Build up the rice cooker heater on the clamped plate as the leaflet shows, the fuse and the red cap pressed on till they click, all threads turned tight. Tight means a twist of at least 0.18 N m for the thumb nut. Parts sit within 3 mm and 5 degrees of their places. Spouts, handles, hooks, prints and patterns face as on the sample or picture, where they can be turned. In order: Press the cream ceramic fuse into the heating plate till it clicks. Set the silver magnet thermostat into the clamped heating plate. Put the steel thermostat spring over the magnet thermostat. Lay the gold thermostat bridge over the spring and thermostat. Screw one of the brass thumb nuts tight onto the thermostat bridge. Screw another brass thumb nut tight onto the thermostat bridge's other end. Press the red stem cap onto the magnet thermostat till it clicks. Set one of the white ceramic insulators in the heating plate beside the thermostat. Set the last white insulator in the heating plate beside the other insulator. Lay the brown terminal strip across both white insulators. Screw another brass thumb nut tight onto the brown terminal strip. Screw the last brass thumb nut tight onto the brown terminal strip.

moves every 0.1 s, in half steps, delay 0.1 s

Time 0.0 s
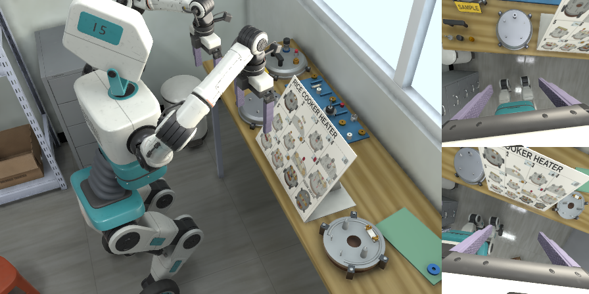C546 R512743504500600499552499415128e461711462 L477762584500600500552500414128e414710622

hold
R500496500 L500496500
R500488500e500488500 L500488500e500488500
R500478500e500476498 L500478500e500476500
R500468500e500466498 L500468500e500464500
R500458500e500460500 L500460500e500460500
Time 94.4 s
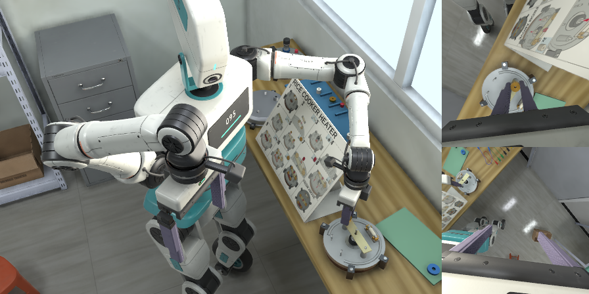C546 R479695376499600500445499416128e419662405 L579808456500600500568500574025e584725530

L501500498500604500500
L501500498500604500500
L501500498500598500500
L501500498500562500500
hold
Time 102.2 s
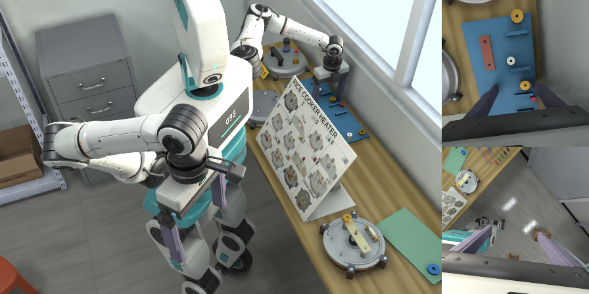C546 R479695376499600500445499416128e419662405 L592826611500600500595500532095e522732621

hold
L500500500500500500460
L500500500500500500460
L500500500500500500460
L500500500500500500460
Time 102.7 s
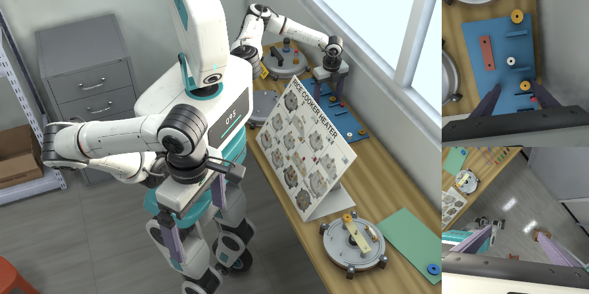C546 R479695376499600500445499416128e419662405 L592826612501600501595499532061e522732621

L500500500500500500460
hold
hold
hold
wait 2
L501486498
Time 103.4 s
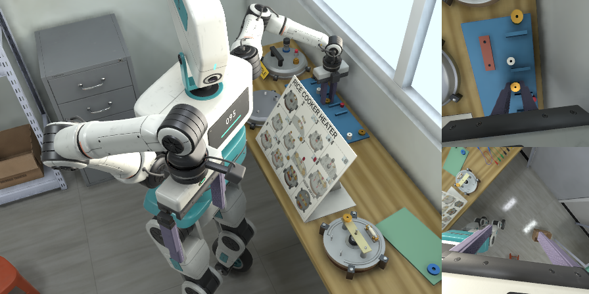C546 R479695376499600500445499416128e419662405 L592826612501600501595499532025e522732621

L501470492
L505454468
L509448439
L513454416499500502500
L515464404e541498491
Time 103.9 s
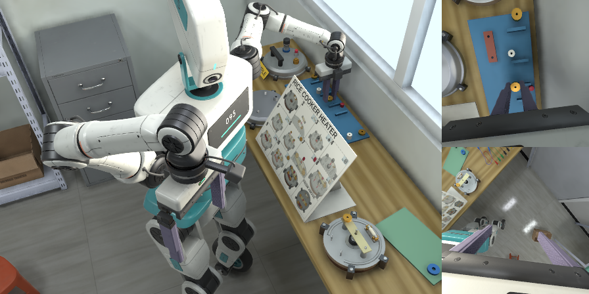C546 R479695376499600500445499416128e419662405 L593816602501600501595499532025e524730621

L518472398e546500489
L518476396e554494485
L516480395e562490480
L516484395e567494473
L518486396
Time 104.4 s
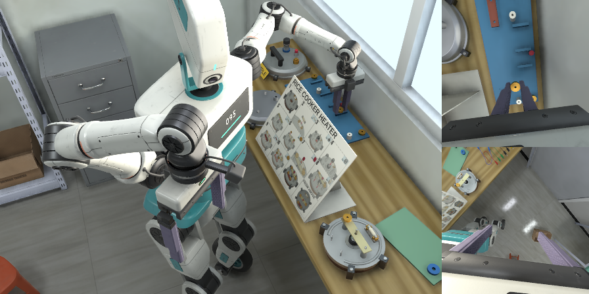C546 R479695376499600500445499416128e419662405 L598809574500600501595500532025e540728616

L518486396
L516488395
L517488393498498499500
L517490393498486499500
L517490393498474499500
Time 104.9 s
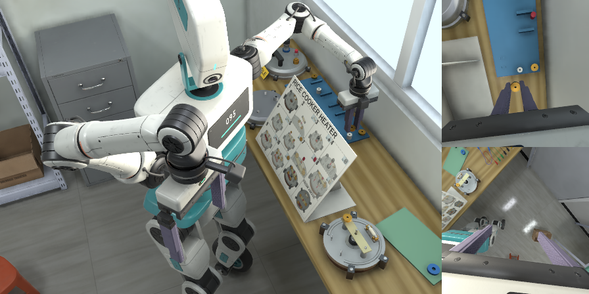C546 R479695376499600500445499416128e419662405 L603806545500600500594500534025e561724602

L517490393498466499500
L519492394500462500500
L517494393500460500500
L517494393499458497500e551486410
Re500500500 L514494395499456497500e543486409
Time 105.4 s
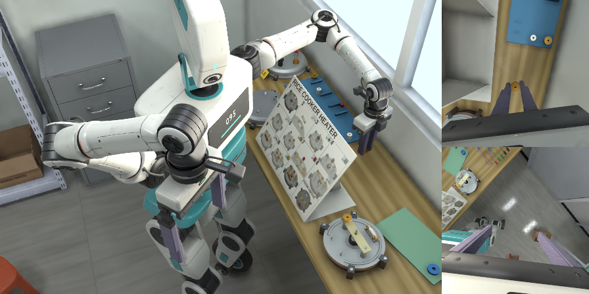C546 R479695376499600500445499416128e419661405 L607804516499600501577500564025e578720580

L513494394499452497500e536490407
L508494395500450500500e528494404
L502494393500448500500
L497496395498446499500
L491496395499444497500
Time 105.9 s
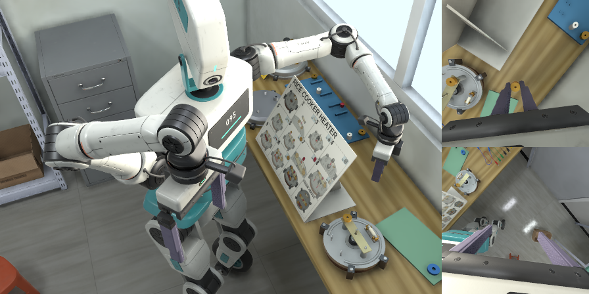C546 R479695376499600500445499416128e419662405 L609803486499600501540499592025e585719552

L485498395499440497500
L478498394500438500500
L469498397498434499500
L462498399498430499500
L454500403500426500500
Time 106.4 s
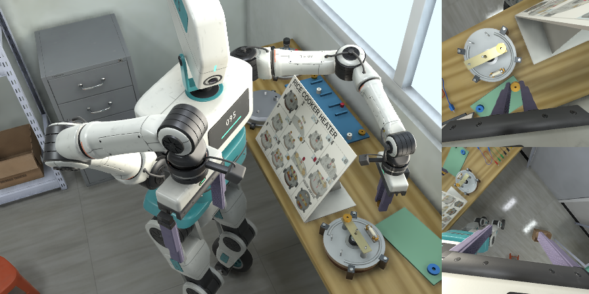C546 R479695376499600500445499416128e419662405 L603802458499600501482499598025e583720526

L451502406500422500500
L449504412499416497500
L452504421499412497500
L463506442500418500500
L479506465499432502500
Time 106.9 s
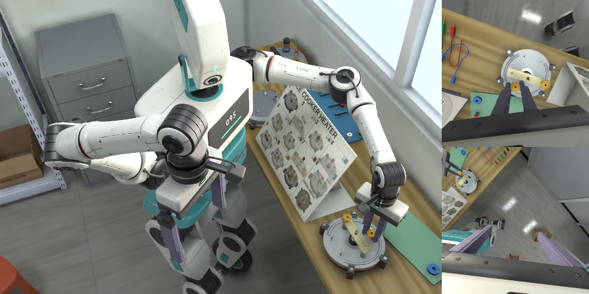C546 R479695376499600500445499416128e419662405 L590803434499600501418499558025e574722505

L491504484499462502500
L497502497498488499500
L500500500
L502498501500500500500
hold
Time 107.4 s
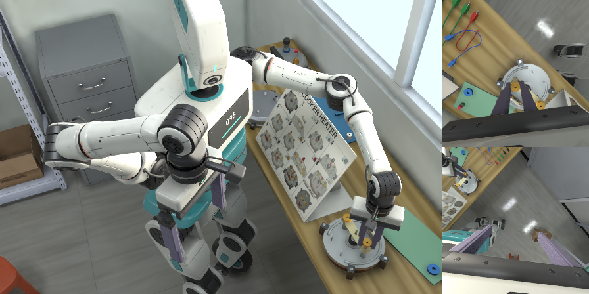C546 R479695376499600500445499416128e419662405 L588804431499600500407499536025e574722503

hold
L498506499
L498510499
L500512500
L500514500498500499500
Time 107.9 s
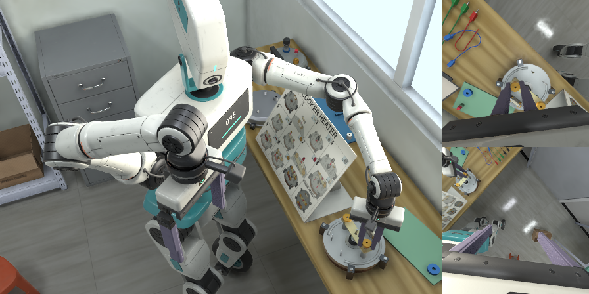C546 R479695376499600500445499416128e419662405 L588805431499600500407499536025e573723503

L500514500
L500510500
hold
L500502500
hold
